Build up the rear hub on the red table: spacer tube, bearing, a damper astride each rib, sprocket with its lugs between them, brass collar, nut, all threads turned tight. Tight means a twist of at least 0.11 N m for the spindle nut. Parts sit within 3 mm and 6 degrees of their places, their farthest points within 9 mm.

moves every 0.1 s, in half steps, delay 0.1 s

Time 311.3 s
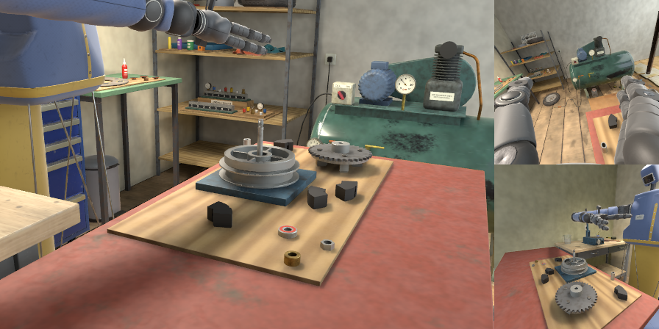C517 R492509576544513589584529454153t500408677i515590678m485590678e373483427

R499498503
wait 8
R497498503498500501500t500501500i500499500m500499500
R499502504494500502500t500509500i500491500m500491500
R499506504487502507500t500512500i500488500m500488500
R500514506478504510500t500511499i500489499m500489499
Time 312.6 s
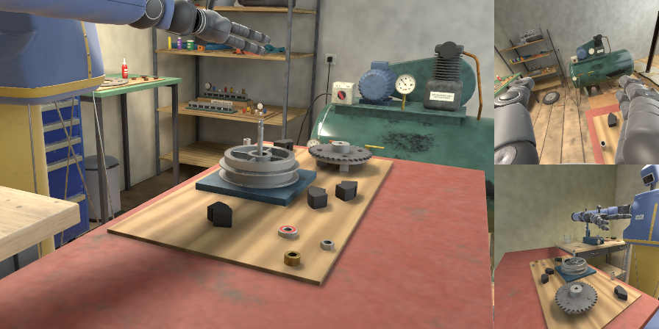C517 R493510576544516588583529453148t500414677i515584679m485584679e373483427

R500518506471504515500t500508499i500490499m500490499
R502520506467506516500t500507500i500489500m500489500
R504520505467508516500t500506500i500488500m500488500
R504520505467506516500t500506500i500488500m500488500
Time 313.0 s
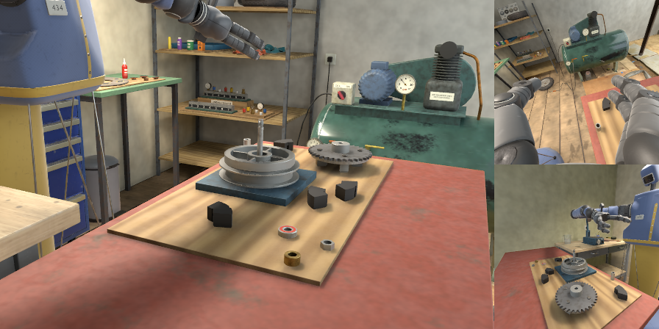C517 R493515576545537581579527444123t500425677i515570678m485570678e377476428

R504520505465506515500t500507500i500488500m500488500e550436522
R503522508465508515500t500508500i500488500m500488500
R503522508465508515500t500508500i500488500m500488500
R503522508465508515500t500509500i500488499m500488499
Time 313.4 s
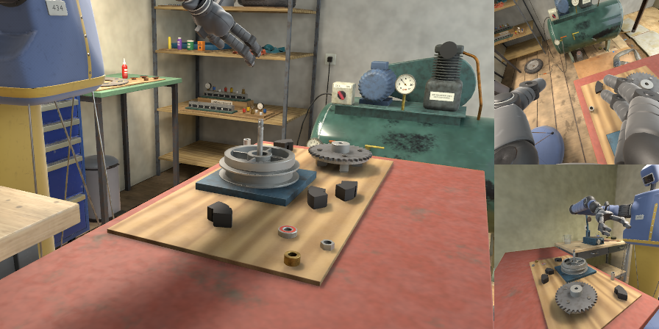C517 R494520577544557569574521436103t500432677i515558678m485558678e388464433

R503522508465508515500t500509500i500488493m500488493
R503522508465510515500t500510500i500488488m500488488
R503522509465510515500t500510500i500487484m500487484
R503524509464510513500t500510498i500489488m500489488e583428570
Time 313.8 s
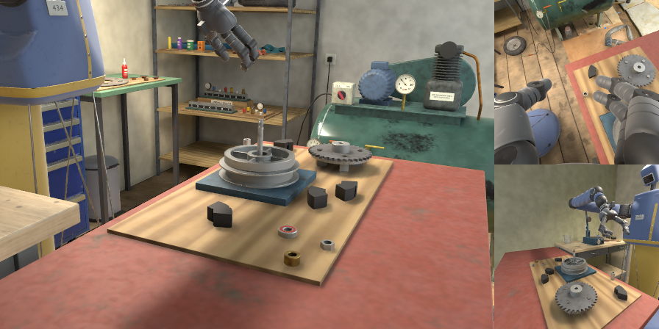C517 R495527577540578548567510426072t500445677i515539669m485539669e403451442

R503524509464510513500t500511491i500490493m500490493
R501524510464510513500t500512486i500490498m500490498
R501524510464508513500t500512485i500495500m500495500
R503522508468508511500t500511490i500495500m500495500
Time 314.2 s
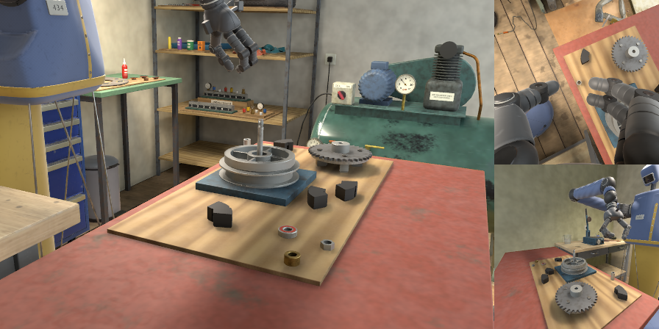C517 R496533577535590524561497421044t500460666i515527660m485527660e421436458

R503518508474508509500t500509495
R500512506479506506500t500507498i500498500m500498500
R498510505484504504500t500505500
R498506505491504503500t500505500
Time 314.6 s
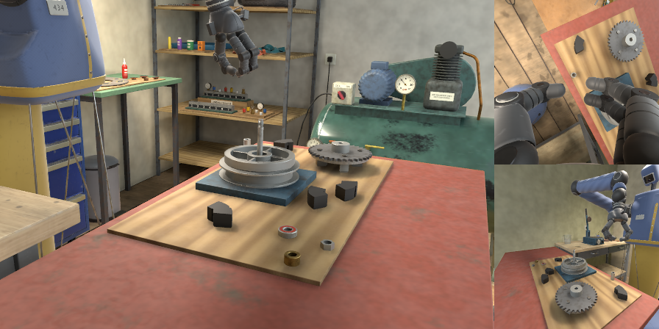C517 R497537577531595506558486419030t500471658i515524660m485524660e433428474

Rt500504500i500499500m500499500
R499498503498500501500t500502500i500500501m500500501
R499498503i500501500m500501500
Ri500501500m500501500
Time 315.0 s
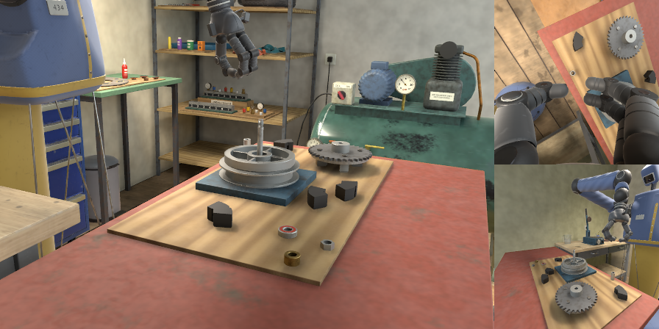C517 R497538577530595503557485419026t500475659i515523660m485523660e436426478

hold
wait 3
R498496505
hold
R498496505
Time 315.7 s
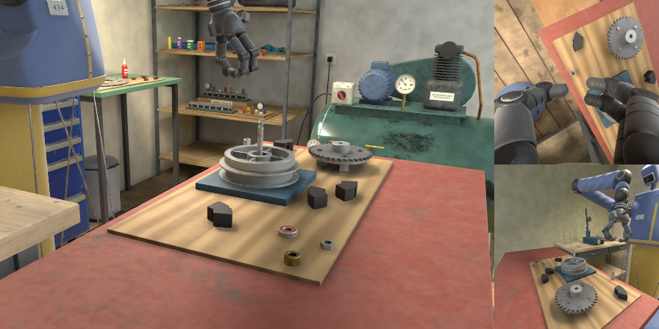C517 R497538578530595503557485419027t500475659i515524660m485524660e436426478

hold
hold
R503514501499500504500t500501500i500499500m500499500
R507532502500502511500e516520509
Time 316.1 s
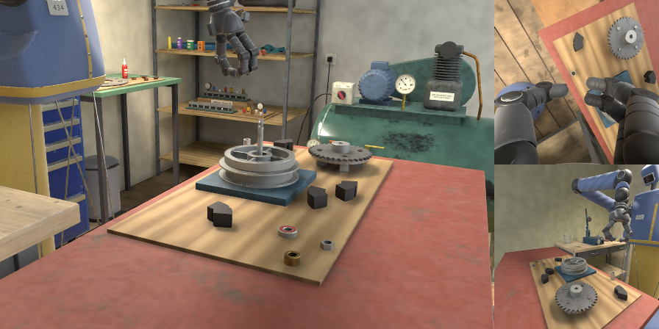C517 R497538578529596503557485419027t500475659i515524660m485524660e436426478

R515558501499502520500e530532519
R519576500497502527500
R522586501497502529500
R521586499497504527500
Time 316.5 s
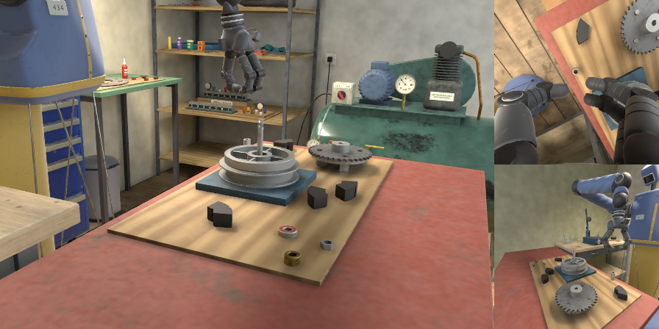C517 R499549578517599502558492419025t500476659i515523660m485523660e443432483

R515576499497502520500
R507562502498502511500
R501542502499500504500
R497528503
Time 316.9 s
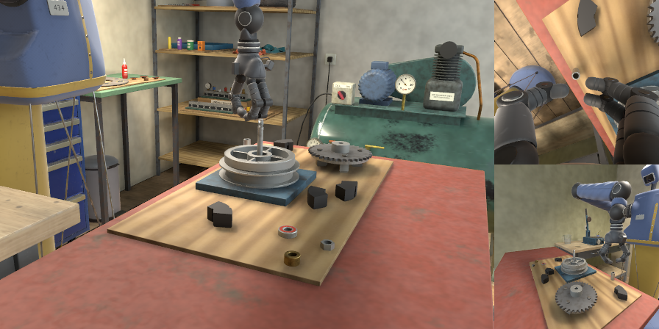C517 R503567577500600500557500418025t500476659i515523660m485523660e451443489

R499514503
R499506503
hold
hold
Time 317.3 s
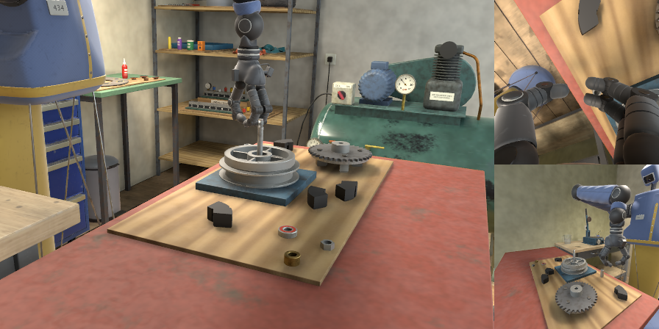C517 R503571577500600500557500418025t500476659i515523660m485523660e452446489

hold
R499502485
R497506469
R496510455e480504469
R496510448500502500500
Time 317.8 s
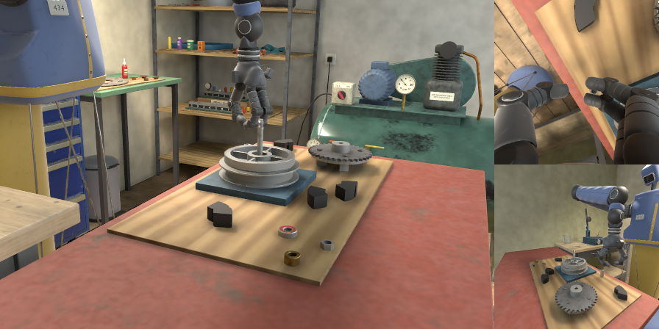C517 R503572574500600500557500418025t500476659i515523660m485523660e451447487

R497508456
R497506469
R499502485
R501500496
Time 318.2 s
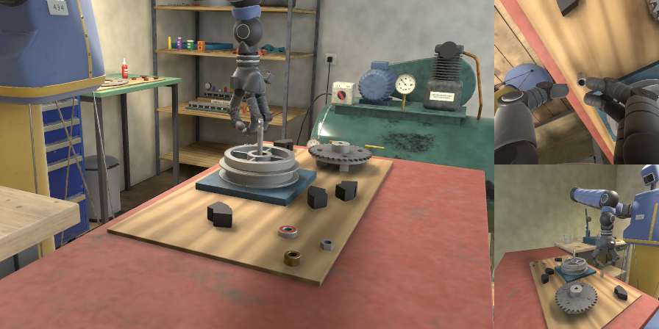C517 R502574564500600500556500417025t500476659i515523660m485523660e447447481

R500498500
hold
hold
hold
hold
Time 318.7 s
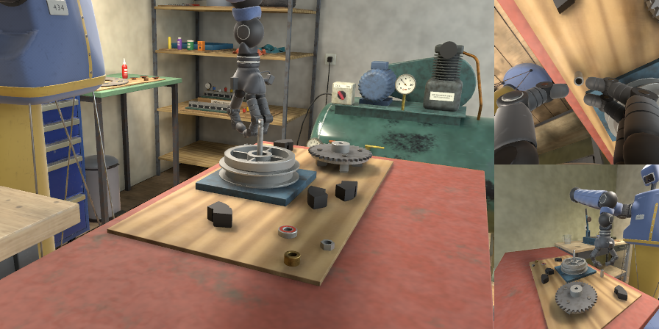C517 R503574563500600500556500417025t500476659i515523660m485523660e446448480

R499512503
R501528502
R501536502
R503534501
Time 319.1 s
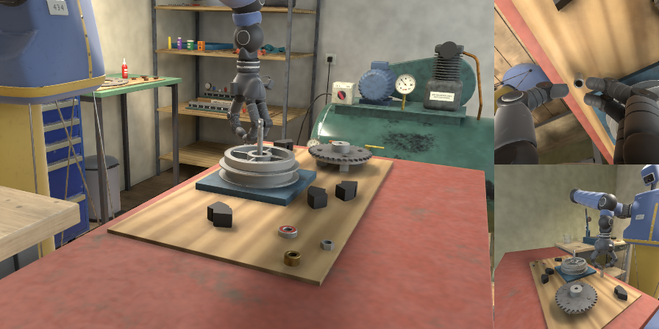C517 R503578563500600500557500417025t500476659i515523660m485523660e447450480

R499530503
R497522503
R499512503
hold
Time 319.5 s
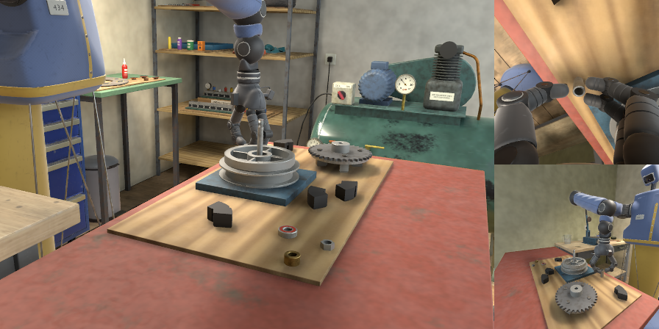C517 R503585563500600500556500417025t500476659i515523660m485523660e448454481

R499500503
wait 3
Rt500504500i500495500m500495500
hold
Rt500504500i500495500m500495500
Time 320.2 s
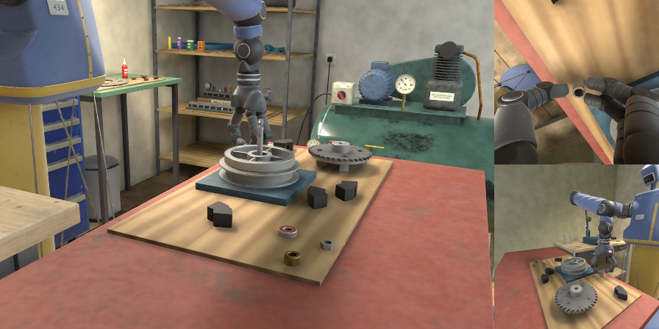C517 R503585563500600500556500417025t500476659i515523660m485523660e448455481

Rt500503500i500495500m500495500
Rt500503500i500495500m500495500
Rt500503500i500495500m500495500
Rt500504500i500495500m500495500
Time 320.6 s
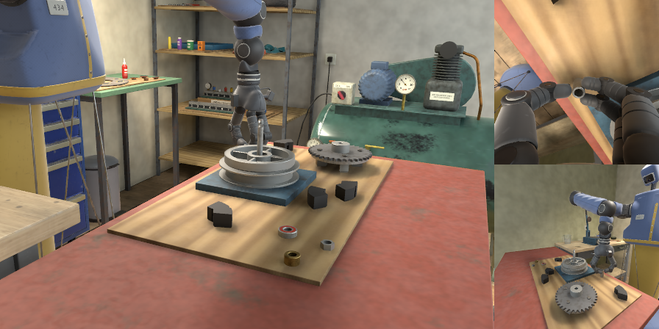C517 R503585563500600500556500417013t500481659i515516660m485516660e448455481

Rt500500499i500499499m500499499
Rt500501498i500499498m500499498
Rt500502498i500499498m500498498
Rt500504498i500497499m500497499
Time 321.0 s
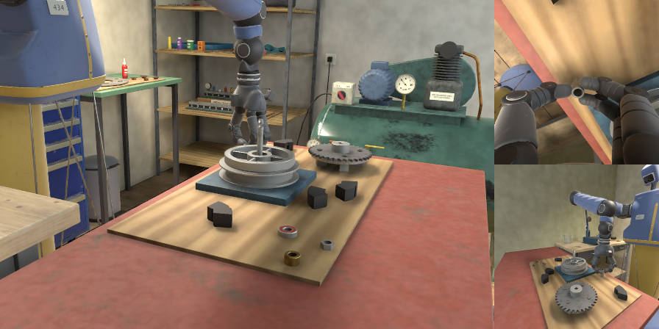C517 R503585563500600500556500417011t500481659i515514660m485514660e448455481

hold
Rt500503499
hold
hold
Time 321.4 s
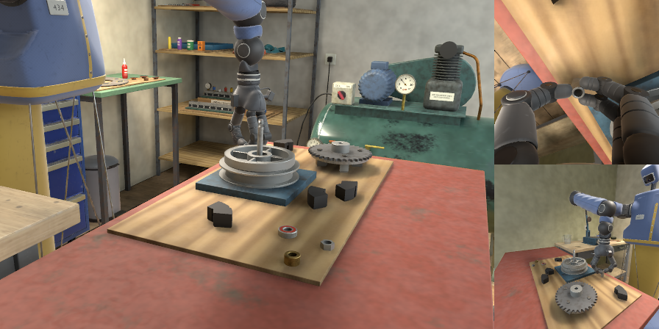C517 R503585563500600500556500417009t500482658i515514660m485514660e448455481

R498476501500502500500
R498456501500504500500
R500438489500510500500
R502430476500514500500e478462485
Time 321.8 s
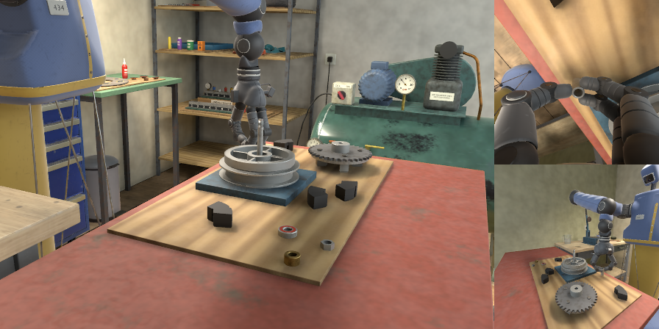C517 R503581563500600500555500417010t500482658i515514660m485514660e447452480

R507424453500520500500
R510422433498522501500e454454461
R511424419500524500500e451434471
R511428418501524502500e449436471
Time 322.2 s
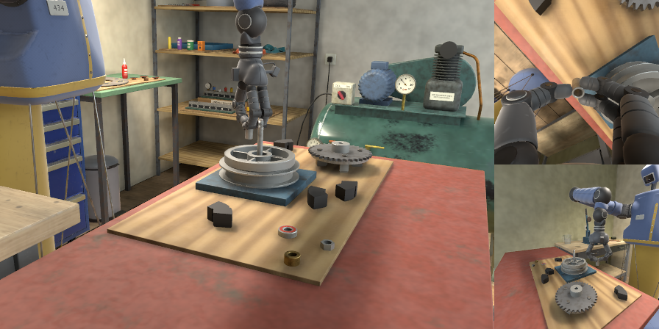C517 R504566553501600500544500410010t500482658i515514660m485514660e440443474

R511426419498522501500e453456470
R511428418498522501500e454472467
R511430419500524500500e454466472
R511432419498524501500e457448488
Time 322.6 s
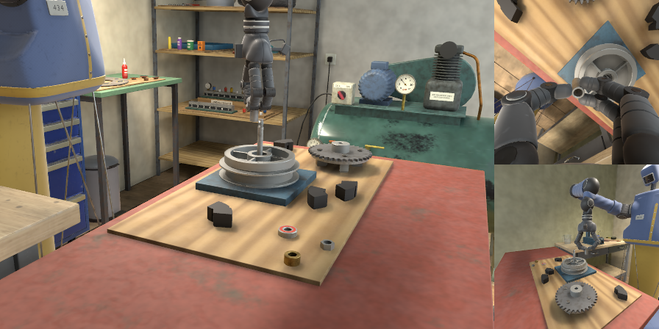C517 R507551535500600500528500404010t500482658i515514660m485514660e428432467

R509440431498520501500e466452495
R508450444498516501500e474472492
R504472463498512501500
R503492478498508501500
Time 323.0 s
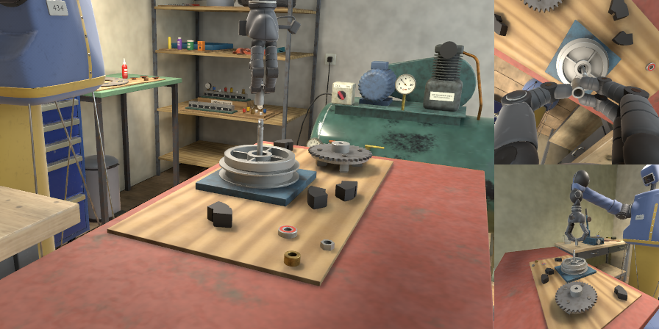C517 R509540521500600500514500401010t500482658i515514660m485514660e420422464

R501512491
R499522498500502500500
R499518503
R497508503
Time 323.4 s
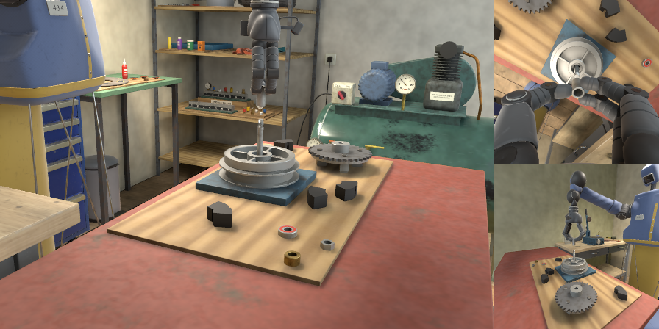C517 R510540516500600500508500400010t500482658i515514660m485514660e419424463

R498500505
hold
hold
hold
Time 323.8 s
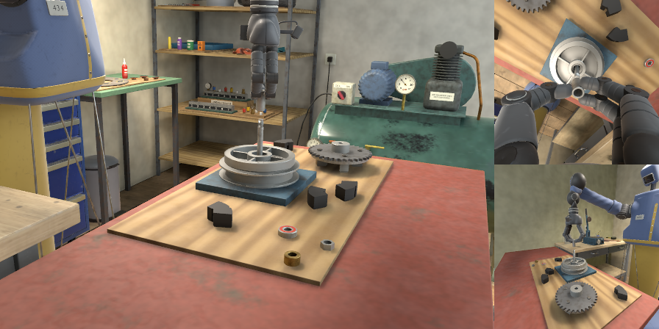C517 R510542516500600500508500400010t500482658i515514660m485514660e420425463

R501510502
R503522503
R503524503
R501520504
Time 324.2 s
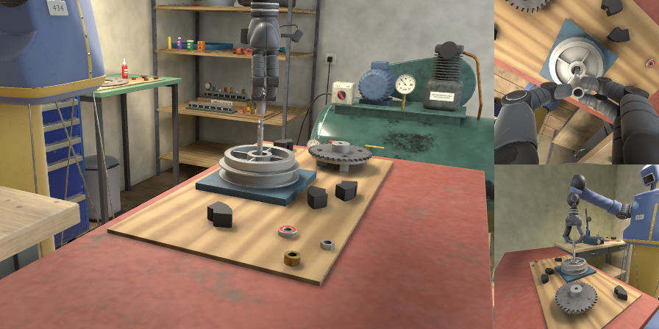C517 R511545516500600500508500400010t500482658i515514660m485514660e421426463

R499518503
R497520503
R497528503499500498500
R498540505
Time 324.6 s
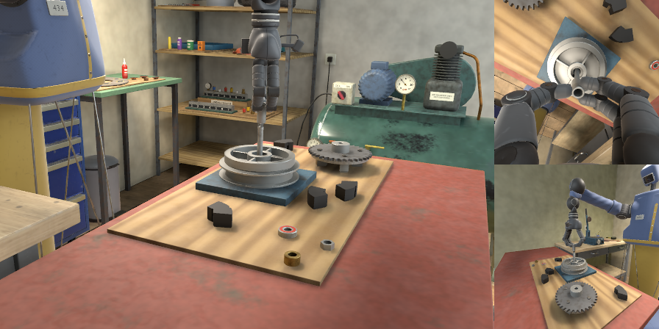C517 R511550516500600500508500400010t500482658i515514660m485514660e422429462

R499550504e515528501
R499558503
R499560503
R499558503
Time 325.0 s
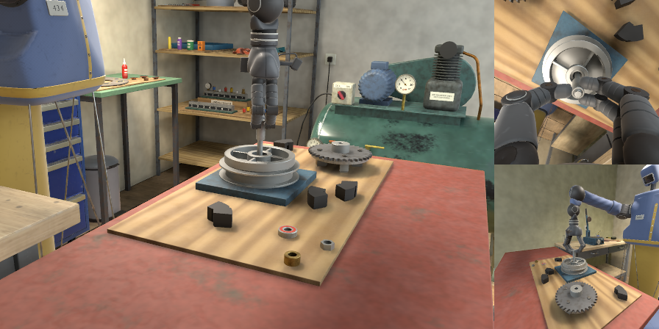C517 R511559516500600500508500400010t500482658i515514660m485514660e425434462

R499548503
R499536503
R499520503
R499508503
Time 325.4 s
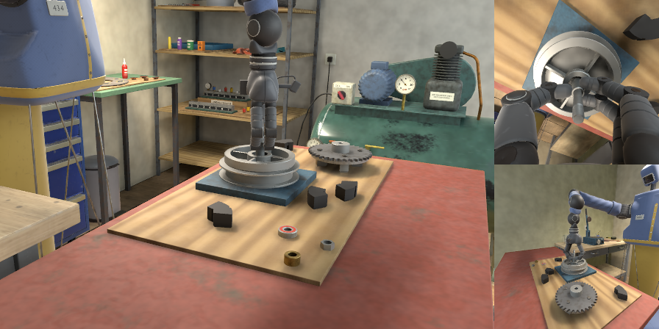C517 R511572516500600500508500400010t500482658i515514660m485514660e427441462

hold
hold
hold
Rt500501500i500499499m500498499
Rt500500499i500499500m500499500
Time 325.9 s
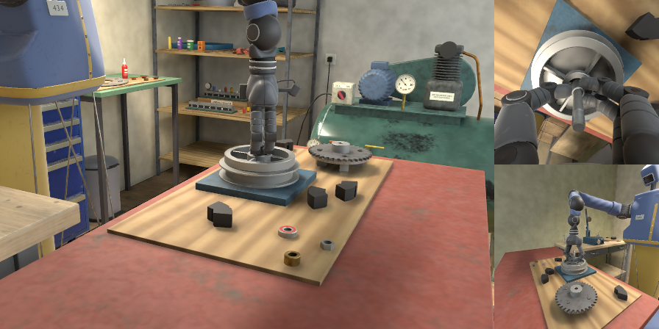C517 R511573516500600500508500400010t500482658i515514660m485514660e427442462

R499498504t500498500i500502500m500502500
Rt500497500i500503500m500503500
Rt500496500i500505500m500505500
Rt500493500i500509500m500509500
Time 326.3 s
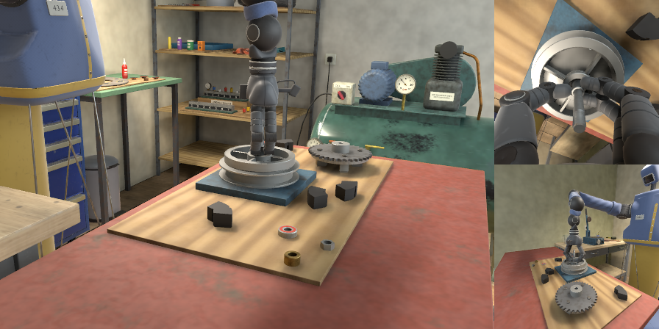C517 R511573516500600500508500400014t500479659i515516660m485517661e427442462

Rt500487501i500515500m500516499
Rt500490501m500513500
Rm500508500
Rt500498500
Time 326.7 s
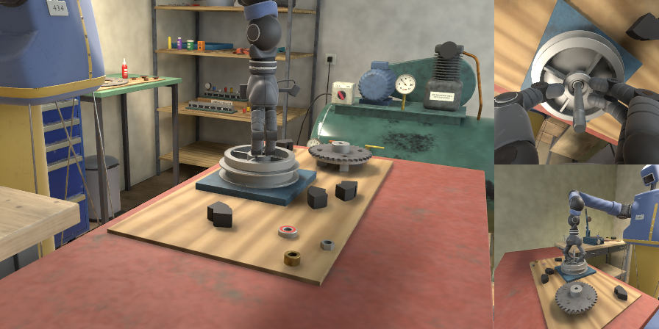C517 R511573517500600500508500400038t500469659i515528660m485529660e427442462

R498486501t500499499
R499468503t500500499
R499444503500504500500
R497420503500510500500e486460503
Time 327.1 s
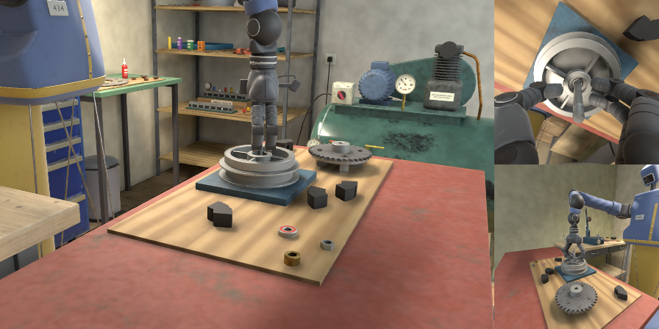C517 R511569516500600500508500400042t500467658i515531660m485532660e427441462

R499410496499516498500
R500416483495520493500
R503440461493520487500
R507466442493520479500
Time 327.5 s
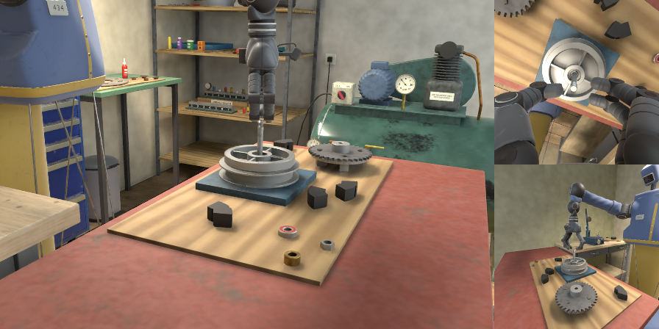C517 R511552514504600498496498400042t500467658i515531660m485532660e421432460

R508490427491520474500
R508502423489518470500
R509510418492518471500e443526453
R509518414492520473500e443530454
